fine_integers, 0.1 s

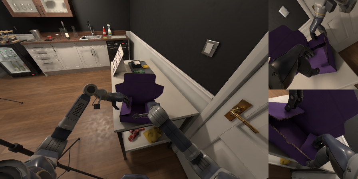R 483 -94 75, 17 -18 -97, 98 10 15, 57, tips 14 3 124, 21 79 125, 4 71 124, -13 72 120, -28 73 109. L 501 105 105, 7 -24 -97, -26 93 -25, 50, tips 15 -15 124, 21 -80 126, 4 -79 125, -13 -80 122, -28 -82 109. Base. Head 3 40. Camera 115 6 592, 76 4 -64, 5 -100 0
48288,-9404,7489,19565,21352,-220,5712,1443,276,12400,2091,7874,12519,404,7102,12369,-1293,7156,12016,-2758,7331,10931,50094,10479,10451,-4253,30551,-3839,5004,1526,-1454,12407,2082,-7998,12569,423,-7918,12548,-1261,-7990,12190,-2761,-8214,10945,0,0,0,504,7007

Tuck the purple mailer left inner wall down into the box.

48271,-9656,6542,19819,21548,-389,5691,1554,469,12446,2085,7830,12522,386,7349,12478,-1206,7167,12138,-2751,7316,10931,50654,9876,8969,-2041,30822,-4729,5132,1534,-1434,12407,2094,-8229,12585,425,-7916,12527,-1263,-7972,12187,-2754,-8200,10947,0,-6,1,486,7007
